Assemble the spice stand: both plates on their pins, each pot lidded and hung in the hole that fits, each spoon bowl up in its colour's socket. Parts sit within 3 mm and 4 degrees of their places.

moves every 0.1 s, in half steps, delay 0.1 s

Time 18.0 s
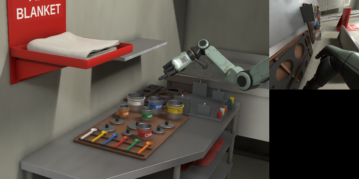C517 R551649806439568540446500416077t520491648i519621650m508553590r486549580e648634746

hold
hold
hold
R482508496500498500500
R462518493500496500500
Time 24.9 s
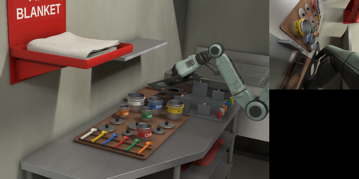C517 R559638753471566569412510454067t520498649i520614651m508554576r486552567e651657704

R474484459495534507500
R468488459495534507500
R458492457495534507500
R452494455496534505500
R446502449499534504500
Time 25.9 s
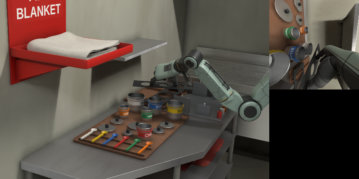C517 R541642732505568573400500507066t520498649i520614651m508554576r486552567e637651688

hold
hold
hold
B500500495
B500500486
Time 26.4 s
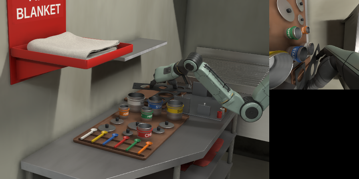C517 R541643732505568573400500507066t520498649i520614651m508554576r486552567e638652688

B501500475
R501498503 B501500465
B500500455
B500500449
R502498501 B500500444
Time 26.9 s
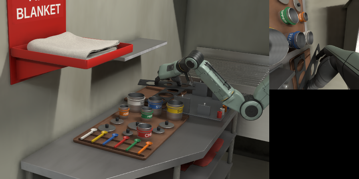C517 R551643752514568572402500520066t520498649i520614651m508554576r486552567e642652696

B500500441
B501500440
B501500441
B501500443
B501500450
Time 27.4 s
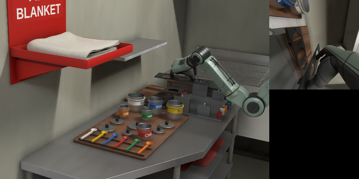C517 R575643783530568567409500541066t520498649i520614651m508554576r486552567e650652708

B501500457
B501500466
R499500497 B501500476
B501500486
R497500497 B498500495
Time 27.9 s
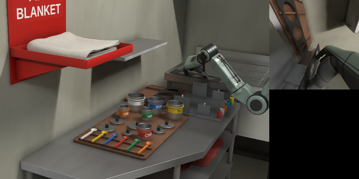C517 R592643798539568562415500553066t520498649i520614651m508554576r486552567e656652713

B490500499
B478500501
B466500503
B457500504
B451499503
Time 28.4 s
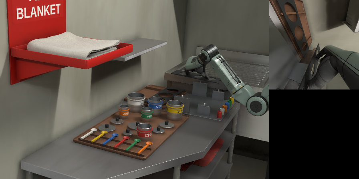C517 R590643790540568561417500555066t520498649i520614651m508554576r486552567e651652701

B448499502
B447499499
B449499498
B454499498
B462499498
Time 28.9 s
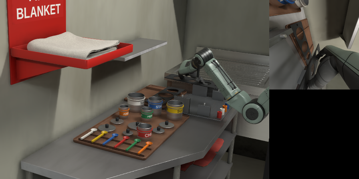C517 R579643764541568561417500556066t520498649i520614651m508554576r486552567e640652675

B473499498
B485499498
hold
hold
hold
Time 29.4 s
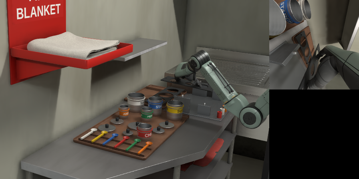C517 R576643755541568561417500556066t520498649i520614651m508554576r486552567e637652668

hold
hold
R500498500
hold
hold
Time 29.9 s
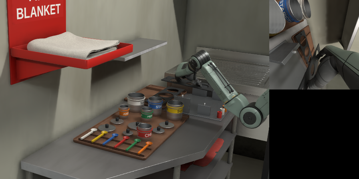C517 R576643756541568561417500556066t520498649i520614651m508554576r486552567e637652669

hold
hold
B500500500
R500500500
Re506492496
Re509486493
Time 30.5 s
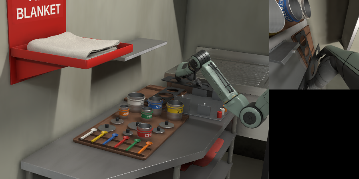C517 R576643756541568560417500556066t520498649i520614651m508554576r486552567e637651668

Re511484493
Re512482491
R500502500e514478490
Re517474489
Re517472489
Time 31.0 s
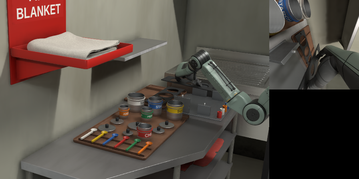C517 R576643756541568560417500556066t520498649i520614651m508554576r486552567e641645666

Re516470491
Re516470491
Re514470490
Re513470492
Re513470492
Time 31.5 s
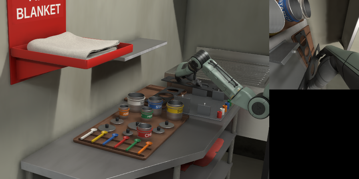C517 R576643756542568560418500557066t520498649i520614651m508554576r486552567e644636663

Re511470493
R500498500e511474493
Re508478494
Re506484496
hold
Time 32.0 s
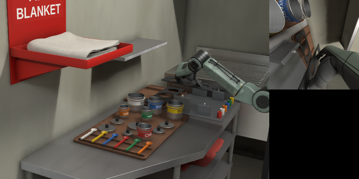C517 R576643756541568560417500556066t520498649i520614651m508554576r486552567e647629662

Re503494499
hold
hold
R501498498
hold
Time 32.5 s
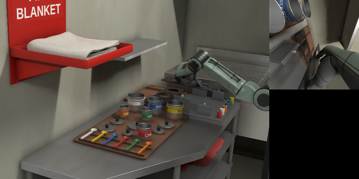C517 R576643756541568560417500556066t520498649i520614651m508554576r486552567e647629662

hold
R508488501500508500500
R514480503500518500500
R518490504500528500500
R520506503500534500500
R520512503500536500500
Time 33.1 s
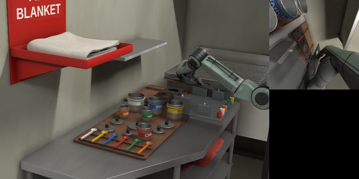C517 R580642756550568553428500569066t520498649i520614651m508554576r486552567e643626663

R520510505500536500500
R520510505500536500500
R522512504500536500500
R522510504500536500500
R521510505500536500500
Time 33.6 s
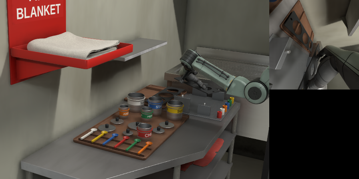C517 R587645757565569532456500590066t520498649i520614651m508554576r486552567e635621668

R521510505499536502500
R521512505499536502500
R523512506500536500500
R523512506498536499500
R523510506498534499500
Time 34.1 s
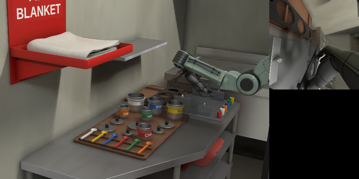C517 R593649757572569507490499600066t520498649i520614651m508554576r486552567e628613676

R523510506500534500500
R526512505499536502500
R526512505499536502500
R528512506499536502500
R530514506499534502500
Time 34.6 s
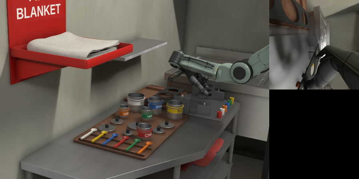C517 R600652757570570482525500597066t520498649i520614651m508554576r486552567e623603686

R532516505500526500500
R533518503500518500500
R521510501500510500500
R506502500
hold
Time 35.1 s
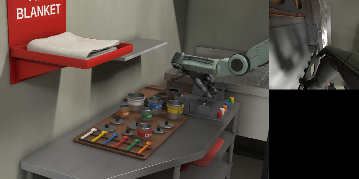C517 R607656758565570469543500590066t520498649i520614651m508554576r486552567e623599690

hold
hold
hold
hold
R499498497
hold
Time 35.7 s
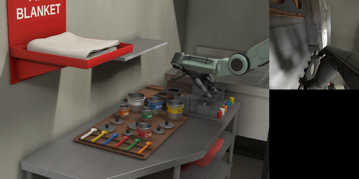C517 R607656758565570469543500591066t520498649i520614651m508554576r486552567e623599690

hold
hold
R502502501501500503500
R502504501502500505500
R502504501502502505500
R500504500502502505500
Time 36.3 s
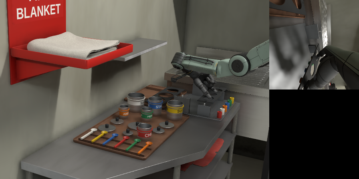C517 R607657758563572470543500590066t520498649i520614651m508554576r486552567e625601690

R500510500
R500516500
R500518500502500501500
R500520500
R503516499
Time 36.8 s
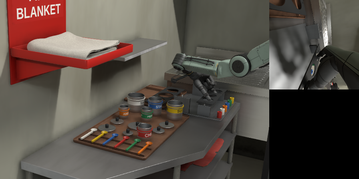C517 R607660758562573471543499590067t521497649i518613650m508554576r486552567e624601690

hold
hold
R501504498t500520501
R499498497500500500500
R499498497500498500500
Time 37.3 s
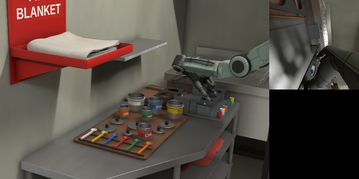C517 R607660758561574472544498590067t519498649i518614650m508554576r486552567e625602689

R498498499500498500500
hold
hold
hold
R502504501497500501500
